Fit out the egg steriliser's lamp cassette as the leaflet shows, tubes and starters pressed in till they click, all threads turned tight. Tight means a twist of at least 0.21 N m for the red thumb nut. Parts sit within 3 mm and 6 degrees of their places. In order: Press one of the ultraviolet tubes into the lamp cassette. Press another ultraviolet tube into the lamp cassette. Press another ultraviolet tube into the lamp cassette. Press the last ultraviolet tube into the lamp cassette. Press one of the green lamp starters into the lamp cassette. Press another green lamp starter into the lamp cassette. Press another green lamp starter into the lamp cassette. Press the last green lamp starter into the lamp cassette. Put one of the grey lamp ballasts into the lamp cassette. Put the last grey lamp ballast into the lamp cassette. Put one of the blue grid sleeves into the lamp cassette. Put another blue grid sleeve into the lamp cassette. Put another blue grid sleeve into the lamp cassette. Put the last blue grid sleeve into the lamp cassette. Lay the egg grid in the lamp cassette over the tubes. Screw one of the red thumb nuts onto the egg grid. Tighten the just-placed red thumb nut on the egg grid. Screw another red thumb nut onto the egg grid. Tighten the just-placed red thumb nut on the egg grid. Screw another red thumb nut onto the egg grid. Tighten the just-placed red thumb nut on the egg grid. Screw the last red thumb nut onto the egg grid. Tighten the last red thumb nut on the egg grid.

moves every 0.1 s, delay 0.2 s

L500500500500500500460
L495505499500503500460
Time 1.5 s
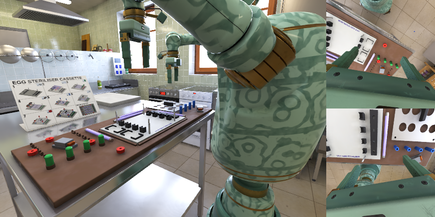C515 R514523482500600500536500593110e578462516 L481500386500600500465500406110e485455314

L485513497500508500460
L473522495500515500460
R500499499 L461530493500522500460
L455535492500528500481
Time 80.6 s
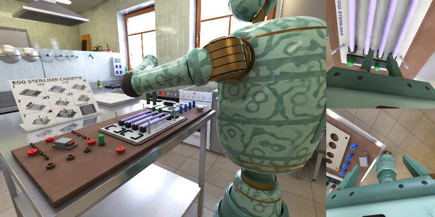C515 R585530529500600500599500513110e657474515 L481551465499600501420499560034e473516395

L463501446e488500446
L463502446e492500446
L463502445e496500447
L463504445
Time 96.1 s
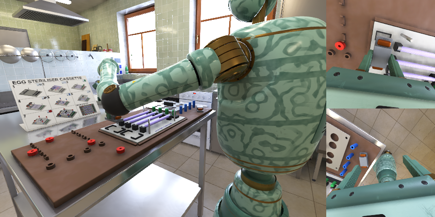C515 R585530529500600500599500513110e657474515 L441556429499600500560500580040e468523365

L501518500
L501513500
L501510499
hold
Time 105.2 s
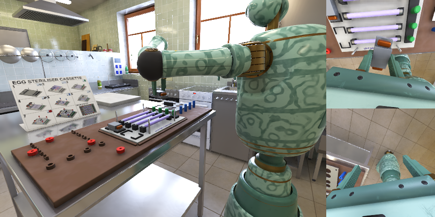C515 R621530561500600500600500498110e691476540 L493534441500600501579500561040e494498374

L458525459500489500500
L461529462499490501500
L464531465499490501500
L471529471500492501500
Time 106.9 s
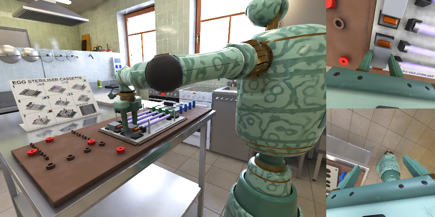C515 R621530561500600500600500498110e691476540 L464565411500600500560500580040e503504350

L501501500
hold
hold
L500500500500500500514
L500499500
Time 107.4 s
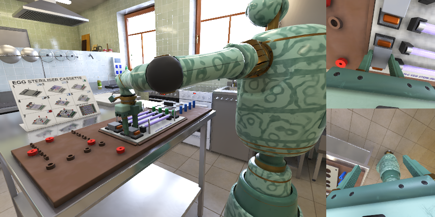C515 R621530561500600500600500498110e691476540 L465568411500600500560500580040e503505350

L500497500
L500494500
L501485500
L503476503
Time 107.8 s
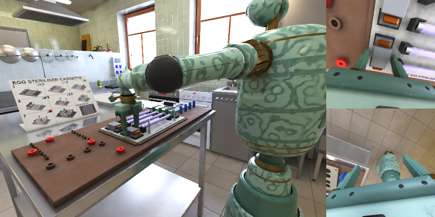C515 R621530561500600500600500498110e691476540 L465567411500600500560500580054e503505350

L510472512
L519474523
L528479535
L535484545500500500500
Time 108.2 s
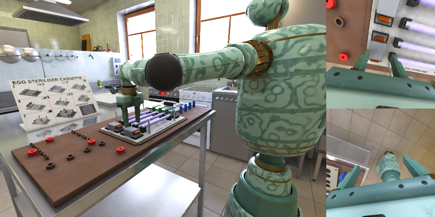C515 R621530561500600500600500498110e691476540 L467558414500600500560500580054e502503351

L540489549
L541492550
L541495551
L540497551
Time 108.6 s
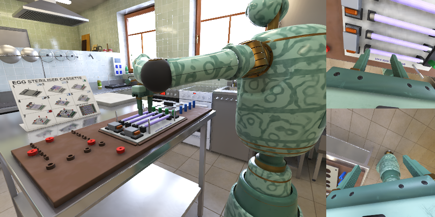C515 R621530561500600500600500498110e691476540 L481552433499600500560500580054e498506362

L540498551
L540499550
L541500550
L540500550
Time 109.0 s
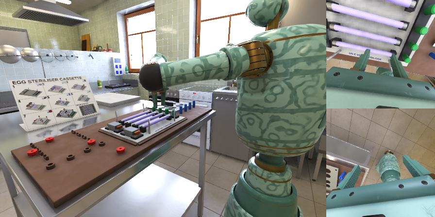C515 R621530561500600500600500498110e691476540 L496551455499600500560501580054e493508382

L540501551
L540502550
L539503548
L537503545
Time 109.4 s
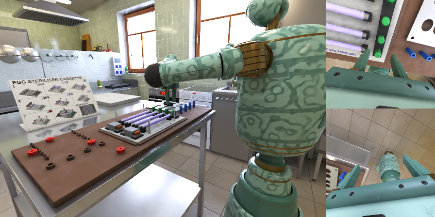C515 R621530561500600500600500498110e691476540 L512551477499600499560501580054e495508406

L529502536
L521502526
L510501513
L503501504
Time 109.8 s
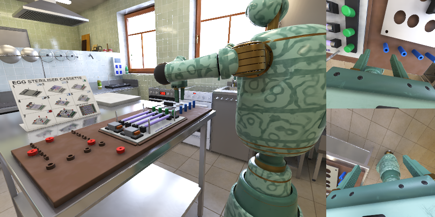C515 R621530561500600500600500498110e691476540 L525552495500600499560501580054e503508426

hold
L500500499
hold
hold
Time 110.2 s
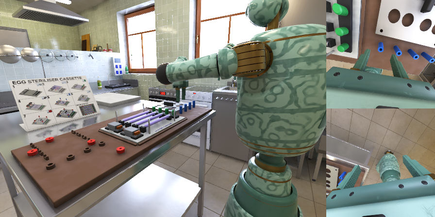C515 R621530561500600500600500498110e691476540 L527553497500600500560500580054e505508430

L500508499500500500483
L500517500
L501525500
L501528500
L501525499
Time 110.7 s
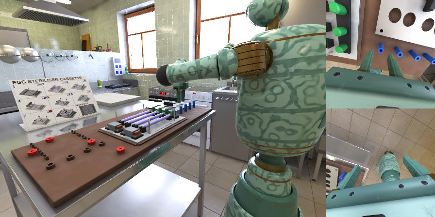C515 R621530561500600500600500498110e691476540 L527556497500600500559500580037e505511429

L500518499
L500509500
L500503500
hold
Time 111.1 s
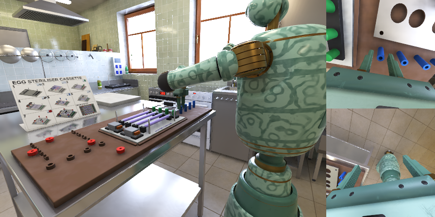C515 R621530561500600500600500498110e691476540 L527566497500600500559500580037e506517429

hold
L500500499500500500463
hold
hold
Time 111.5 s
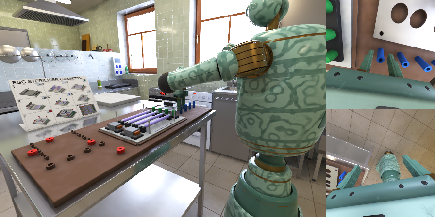C515 R621530561500600500600500498110e691476540 L527567497500600500559500580034e506518429

hold
L500493499
L500482499
L498472495
L494466488
